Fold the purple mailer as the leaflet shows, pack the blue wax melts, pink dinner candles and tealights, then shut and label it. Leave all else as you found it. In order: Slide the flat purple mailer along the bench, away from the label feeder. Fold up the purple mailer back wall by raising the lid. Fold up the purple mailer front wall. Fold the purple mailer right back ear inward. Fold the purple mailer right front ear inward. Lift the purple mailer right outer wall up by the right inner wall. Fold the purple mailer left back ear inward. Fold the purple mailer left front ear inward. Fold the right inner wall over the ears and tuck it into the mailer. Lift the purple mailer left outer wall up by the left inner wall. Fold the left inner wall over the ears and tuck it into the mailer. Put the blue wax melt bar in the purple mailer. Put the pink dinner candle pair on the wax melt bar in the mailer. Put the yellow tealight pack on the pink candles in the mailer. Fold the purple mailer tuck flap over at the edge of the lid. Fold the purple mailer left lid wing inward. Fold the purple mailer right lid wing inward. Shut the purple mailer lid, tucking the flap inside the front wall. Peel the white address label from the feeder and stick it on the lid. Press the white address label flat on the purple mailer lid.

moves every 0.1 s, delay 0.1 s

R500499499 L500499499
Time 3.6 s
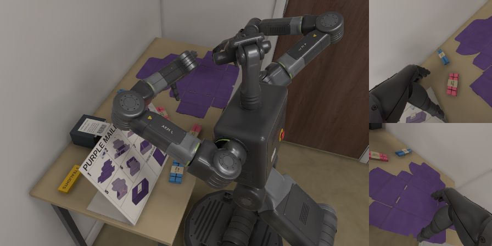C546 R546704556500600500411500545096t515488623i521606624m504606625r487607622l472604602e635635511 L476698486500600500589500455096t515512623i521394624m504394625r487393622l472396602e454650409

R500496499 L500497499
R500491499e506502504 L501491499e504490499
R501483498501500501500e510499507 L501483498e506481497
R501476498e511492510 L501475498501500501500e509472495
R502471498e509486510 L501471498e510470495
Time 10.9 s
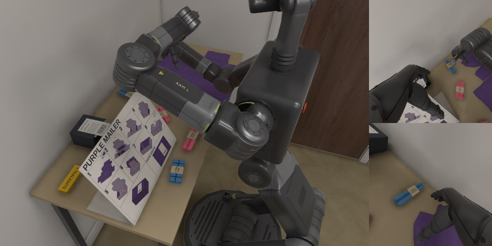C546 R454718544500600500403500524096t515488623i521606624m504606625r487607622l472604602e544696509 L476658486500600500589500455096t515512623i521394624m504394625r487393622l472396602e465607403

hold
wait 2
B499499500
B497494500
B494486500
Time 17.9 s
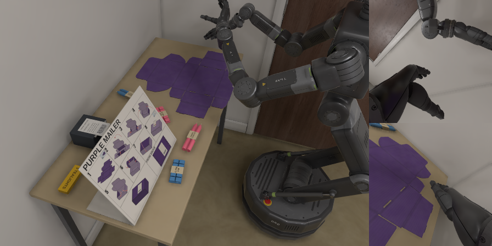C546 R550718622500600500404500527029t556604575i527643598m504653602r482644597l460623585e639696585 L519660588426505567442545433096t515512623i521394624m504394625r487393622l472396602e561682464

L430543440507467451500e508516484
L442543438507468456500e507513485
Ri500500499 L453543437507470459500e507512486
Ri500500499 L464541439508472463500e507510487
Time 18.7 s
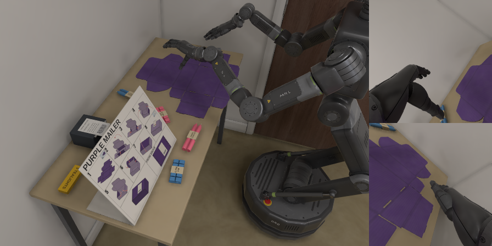C546 R550718622500600500404500527028t556604575i526639602m504653602r482644597l460623585e639696585 L484696543442579519560558445096t515512623i521394624m504394625r487393622l472396602e566691453

L497524463504482481500e503504493
Ri500503496 L500519469503485484500e503503494
L501515476502489488500
L502511483502492491500
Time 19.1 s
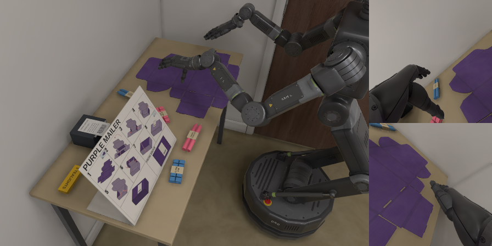C546 R550718622500600500404500527028t556604575i527640601m504653602r482644597l460623585e639696585 L483706529459590513583543465096t515512623i521394624m504394625r487393622l472396602e567692450

L501506489501495495500
L501501495
hold
hold
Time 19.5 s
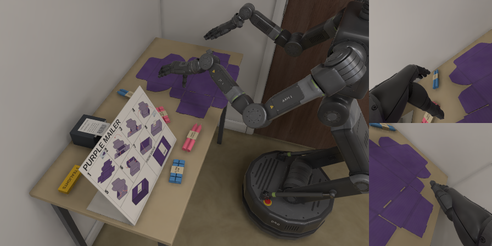C546 R550718622500600500404500527028t556604575i526641601m504653602r482644597l460623585e639696585 L484708525464593512588538470096t515512623i521394624m504394625r487393622l472396602e567693450

L501499500500500500500
hold
L501498499
hold
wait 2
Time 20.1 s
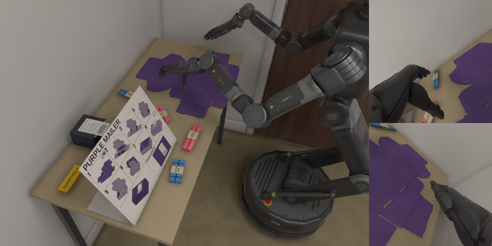C546 R550718622500600500404500527028t556604575i526641601m504653602r482644597l460623585e639696585 L484708525464593512588538470096t515512623i521394624m504394625r487393622l472396602e567693450

R499506500e503499505 L500505500t500498501i500502501m500502500r500502500l500501501
R497513501e505499508 L499512501t500493501i500507501m500508500r500508500l500505503
R496518501e504499506 L498518501t500489501i500511501m500512500r500512500l500508504
R496518502 L497518501500500500500t500488500i500513500m500512500r500512500l500508504
R496517501 L497518501t500488500i500511500m500512500r500512500l501508504
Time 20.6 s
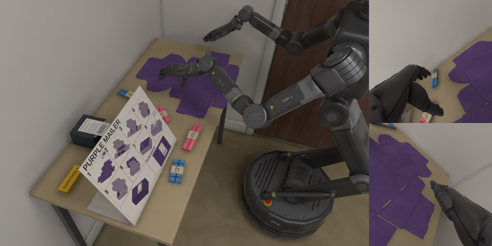C546 R549723622500600500404500527028t556604575i526641601m504653602r482644597l460623585e640696587 L483713526464593512588538470085t515503624i521404626m504403625r488403622l472402606e568694450

R496518500 L498518501t500488500i500512500m500512500r500512500l501507503
R495518500 L498517501t500486500i500512500m500512500r500512500l501510502
R495518501e499498502 L497517500t500496500i500501500m500501500r500506500l500508501
R496517501e501497506 L497516500t500485499i500506500m500503500r500505500l500508500
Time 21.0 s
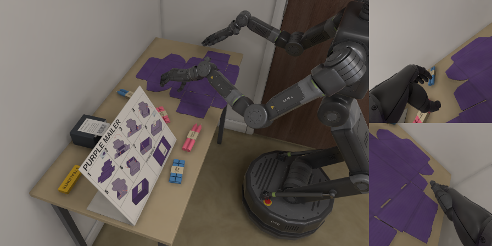C546 R547730622500600500404500527028t556604575i526641601m504653602r482644597l460623585e640696586 L482720526465593512588537470055t515488624i521419625m504418625r488418622l473413609e570695452

R497516501e501497506 L498517500t500498500i500504500m500504500r500503500l499501500
R498517500 L499517501t500498500i500505500m500505500r500503500l500503500
R498516500 L500516501t500499500i500502500m500501500
R499517500 L500516500t500501500m500502500
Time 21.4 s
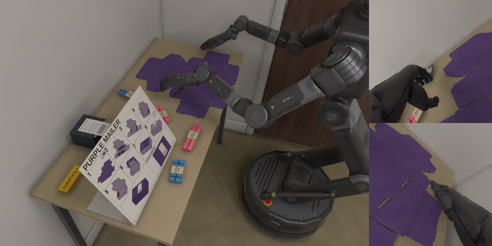C546 R546737623500600500404500527028t556604575i526641601m504653602r482644597l460623585e640695587 L481727527465593512588537470047t515484624i521422626m504421625r488421622l473418609e571696453

R499515500 L500515499l500501500
R500513500 L500514499
R500511499 L500512499
R501510499 L501509500
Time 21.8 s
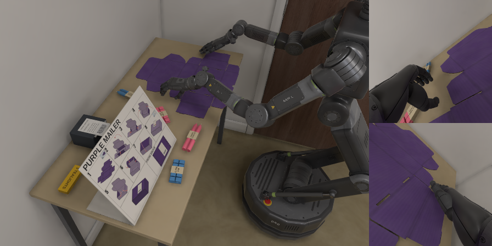C546 R545743623500600500404500527028t556604575i526641601m504653602r483644597l460623585e640696586 L480733527465593512588537470046t515484624i521423626m504422625r488421622l473420609e572697454

R501508499 L501507500
R501506500 L501505500
R501505500 L501505499
R501504499 L501504499
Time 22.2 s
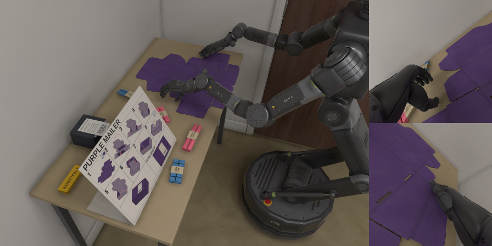C546 R545746623500600500404500527028t556604575i526641601m504653602r483644597l460623585e639696586 L480736527464593512588537470046t515484624i521423626m504422625r488421622l473420609e572697455

R503503498 L502503498
R512502493500501500500 L509502494
R522501487m501499501 L517502489500501500500e507508481
R529501483500501499500i501503496 L524501485
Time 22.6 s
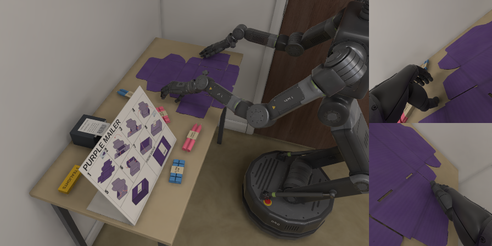C546 R547747622499600500404499527029t556604575i526641600m504655600r482644597l460623585e644699584 L482737526464593512588538470044t515481624i521423626m504422625r488421622l473420609e574699452

R531501481500501499500i501503496m501498502 L526501483t499504501
R530500481i501503495m501498503 L526501484500501500500t499505501
R530501481499501499500i501503495 L525501484t499506501
R530501482499501499500i501502495m500497503 L525502484499501500500
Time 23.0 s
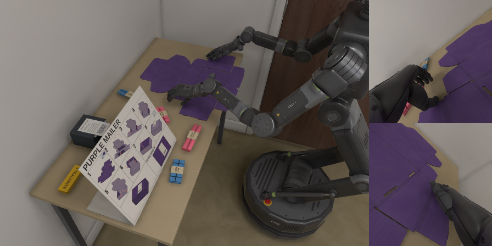C546 R558747615499600501404499528030t556604575i527642599m505655600r483644597l460623585e656706581 L491737520464593513587538469044t515481624i521423626m504422625r488421622l473420609e579703443

R530501482i500502496m500498503 L525502484499501499500t499506500
R528500484500501499500i500500498m500497504 L523502486t499507500
R524500486i500500501m500496505r500499501 L520502488500501500500
R519500490i500499502 L515502491500501500500t499507501
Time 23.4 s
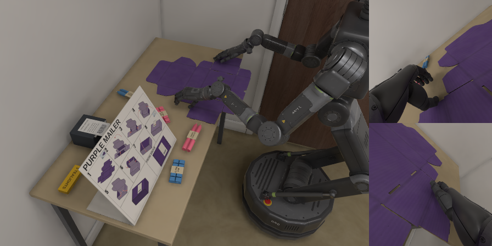C546 R568747609499600501405498530031t556604575i527644595m504655600r482645597l460623585e666711578 L499737515465593513587537468045t515482624i521423626m504422625r488421622l473420609e584705436

R515499492m500495505r500500501 L510499494t499507501
R512487489499499499500m500496503 L504483496502501498500e494494488
R512476482499497500500 L499465497505503497500t499507500
R518478465500493501500 L491457496514508493500t500502500
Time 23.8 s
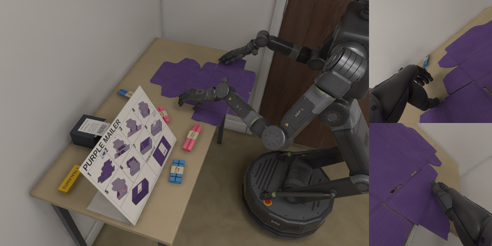C546 R574745605499600500404499529028t556604575i527643597m504651604r482645598l460623585e671712577 L503734513466593515587537468050t514488625i521423626m504422625r488422622l473420609e583704431

R525490451501491503500m500502499 L487465494522513488500t501497499
R528501445500490503500 L485474493526514486500t501495500e477468464
R526502450500491503500m500502498 L486478493525513487500e476464467
R523502456500491503500 L486482494523511488500t500498500
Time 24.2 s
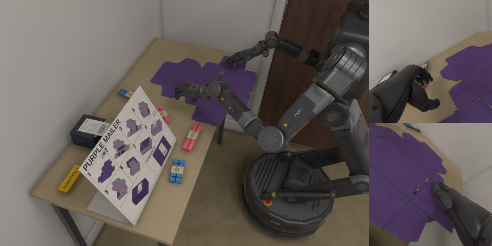C546 R582741588495600501402495519029t556604575i527643597m504653603r482645598l460623585e684714570 L499722513483589542587533464048t515486625i521423626m504422625r488422622l473420609e575693420

R523503457500491503500 L485485495522509487500e481471483
R522503458500491503500 L485487496521507486500e489486496
R523503455500491503500 L486488498521504485500e496501509
R525505451500490503500 L486491500521498481500
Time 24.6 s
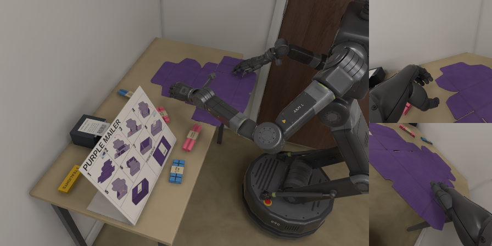C546 R590742571491600501401491507029t556604575i527643597m504653602r482645598l460623585e695715564 L494716511504575566588529462047t515484625i521423626m504422625r488422622l473420609e569686417

R522509453500490503500 L487497503520492476500
R515516462500491503500 L487502505518487472500
R506520476500493502500 L488505506516484470500
R502520488 L488507507515482469500
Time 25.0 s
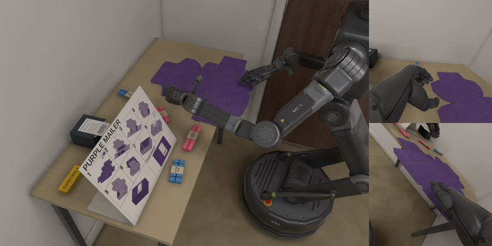C546 R597746555487599500401487495029t556604575i527643597m504653602r482645598l460623585e704713558 L489714513515552584597508478047t515484625i521423626m504422625r488422622l473420609e569689423

R500517496499498500500 L488507507514482469500
R500515500 L488507507514482469500
R500513501 L489506507514482469500
R500509501r500501499 L490508507514482469500
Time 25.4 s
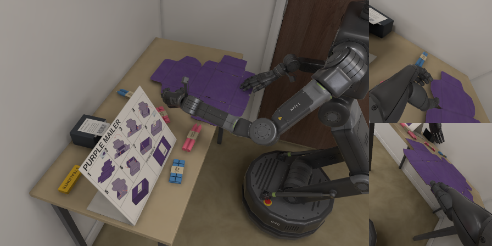C546 R597753553486599499401486492030t556604575i527643597m504655600r482645598l460623585e705713558 L485716516511530595595470498047t515484625i521423626m504422625r488422622l473420609e568689427

Rr500500499 L490507508514482469500
Rm501498503r500499500 L490506508514482469500
Rr500499500 L490506508514481469500
Rm501497504 L490506508514481469500e494498512
